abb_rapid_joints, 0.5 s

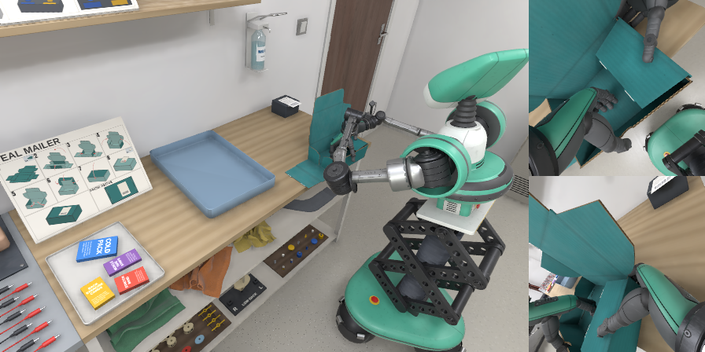R joints 34 43 -24 97 103 -50 31, 550 -106 846, -21 94 -25, 96 16 -22, 96, tips 17 -13 123, 21 106 124, 4 106 126, -12 107 121, -28 104 102. L joints 71 22 -61 102 56 -105 55, 457 8 820, -47 7 -88, -86 17 48, 75, tips 15 -5 125, 22 -97 125, 4 -91 126, -13 -92 122, -28 -93 108. Torso joints 167. Base. Camera -104 1180 1643, 53 -59 -61, -72 -70 5
T_ROB_R: MoveAbsJ [33.5,43.4,-23.8,96.6,103.3,-49.9,31.2], vmax, fine, tool0;
T_ROB_R: g_MoveTo 96.0;
T_ROB_R: Set_thumb [17.1,-13.3,122.7];
T_ROB_R: Set_index [20.8,106.0,124.1];
T_ROB_R: Set_middle [4.0,106.0,125.6];
T_ROB_R: Set_ring [-12.3,107.0,121.5];
T_ROB_R: Set_little [-28.2,104.0,102.5];
T_ROB_L: MoveAbsJ [71.4,21.7,-60.8,102.1,56.3,-104.7,55.5], vmax, fine, tool0;
T_ROB_L: g_MoveTo 74.5;
T_ROB_L: Set_thumb [14.9,-4.7,124.5];
T_ROB_L: Set_index [21.6,-97.4,125.0];
T_ROB_L: Set_middle [4.0,-91.0,125.6];
T_ROB_L: Set_ring [-12.8,-91.6,121.6];
T_ROB_L: Set_little [-27.9,-93.2,107.8];
Set_torso [166.8];
Set_base [0.0,0.0,0.0];

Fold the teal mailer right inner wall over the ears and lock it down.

T_ROB_R: MoveAbsJ [31.7,41.9,-23.4,95.1,103.4,-48.9,25.9], vmax, fine, tool0;
T_ROB_R: g_MoveTo 90.8;
T_ROB_R: Set_thumb [-1.8,-10.2,121.2];
T_ROB_R: Set_index [20.8,106.2,124.6];
T_ROB_R: Set_middle [4.1,106.2,125.6];
T_ROB_R: Set_ring [-12.2,106.7,121.2];
T_ROB_R: Set_little [-28.1,103.5,102.3];
T_ROB_L: MoveAbsJ [71.4,21.4,-61.1,101.5,56.2,-104.7,55.4], vmax, fine, tool0;
T_ROB_L: g_MoveTo 73.8;
T_ROB_L: Set_thumb [15.8,-2.7,124.5];
T_ROB_L: Set_index [21.6,-91.3,125.0];
T_ROB_L: Set_middle [4.0,-91.8,125.8];
T_ROB_L: Set_ring [-12.8,-91.5,121.6];
T_ROB_L: Set_little [-27.5,-93.4,107.8];
